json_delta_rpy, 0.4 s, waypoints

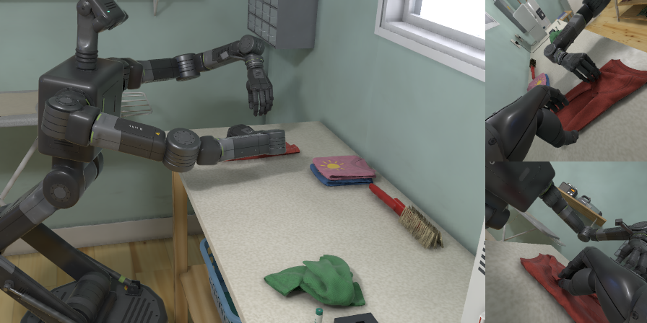R 456 116 893, -44 43 -79, -56 55 61, 0, tips 14 38 126, 22 49 125, 3 49 125, -13 48 122, -28 49 109. L 523 277 984, 0 0 -100, -38 92 0, 55, tips 15 -12 125, 21 -82 126, 4 -82 126, -13 -82 122, -27 -84 109. Base. Camera 677 -1661 1638, -9 91 -40, 99 11 3

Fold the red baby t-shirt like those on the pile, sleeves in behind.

{"right": {"position": {"x": 0.9, "y": -0.3, "z": 3.7}, "grip": 0.22, "thumb": {"thumb_x": 0.7, "thumb_y": -9.6, "thumb_z": -1.8}, "index": {"index_x": -0.8, "index_y": 17.4, "index_z": 0.1}, "middle": {"middle_x": 0.7, "middle_y": 15.1, "middle_z": -0.2}, "ring": {"ring_x": 1.0, "ring_y": 13.7, "ring_z": -0.6}, "little": {"little_x": -0.3, "little_y": 15.0, "little_z": 0.3}}, "left": {"position": {"x": -0.1, "y": -0.1, "z": 0.1}, "thumb": {"thumb_x": 0.0, "thumb_y": 0.3, "thumb_z": 0.0}, "index": {"index_x": 0.0, "index_y": 0.3, "index_z": 0.0}, "middle": {"middle_x": 0.0, "middle_y": 0.2, "middle_z": 0.0}, "ring": {"ring_x": 0.0, "ring_y": -0.2, "ring_z": 0.0}, "little": {"little_x": 0.1, "little_y": 0.0, "little_z": 0.0}}, "base": {"forward": -0.1, "left": -0.1, "turn_left": 0.0}}
